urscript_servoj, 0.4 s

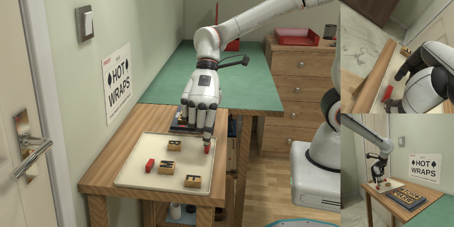R joints -4 0 119 18 79 -130, 446 161 861, 0 0 -100, -6 100 0, 29, tips 22 31 177, 22 102 178, 9 62 106, -14 57 94, -30 56 84. Torso joints 342. Base. Camera 286 1058 1320, 27 -88 -39, -96 -29 -1
servoj([-0.0676, -0.0040, 2.0789, 0.3191, 1.3841, -2.2735])
rq_move(201)
set_thumb([0.022, 0.031, 0.177])
set_index([0.022, 0.102, 0.178])
set_middle([0.009, 0.062, 0.106])
set_ring([-0.014, 0.057, 0.094])
set_little([-0.030, 0.056, 0.084])
set_torso([0.342])
set_base([0.000, 0.000, 0.0000])

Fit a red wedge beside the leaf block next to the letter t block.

servoj([-0.0644, 0.0011, 2.1023, 0.3470, 1.3416, -2.2613])
set_middle([0.009, 0.061, 0.106])
set_little([-0.031, 0.055, 0.085])
